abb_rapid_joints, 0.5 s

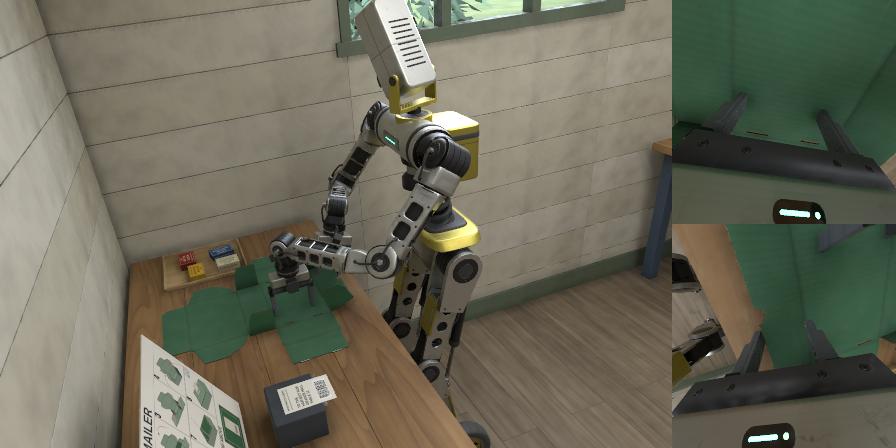R joints 28 24 -68 117 23 -91 -22, 330 -31 43, 27 13 -95, 96 6 28, 57. L joints 36 7 -44 74 29 -97 -47, 466 73 15, 0 0 -100, -100 -6 0, 98. Torso joints 463. Base. Camera 585 1305 892, -19 -87 -45, -96 27 -10
T_ROB_R: MoveAbsJ [27.5,24.5,-67.5,116.9,22.7,-90.8,-22.1], vmax, fine, tool0;
T_ROB_R: g_MoveTo 56.7;
T_ROB_L: MoveAbsJ [36.3,7.5,-44.0,73.8,29.4,-96.7,-47.5], vmax, fine, tool0;
T_ROB_L: g_MoveTo 97.9;
Set_torso [463.4];
Set_base [0.0,0.0,0.0];

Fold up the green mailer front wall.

T_ROB_R: MoveAbsJ [35.8,19.4,-59.1,107.2,40.0,-98.2,-28.5], vmax, fine, tool0;
T_ROB_R: g_MoveTo 35.4;
T_ROB_L: MoveAbsJ [35.4,7.4,-44.5,72.3,29.0,-94.6,-47.9], vmax, fine, tool0;
T_ROB_L: g_MoveTo 98.3;
Set_torso [462.4];
Set_base [0.1,0.1,0.0];
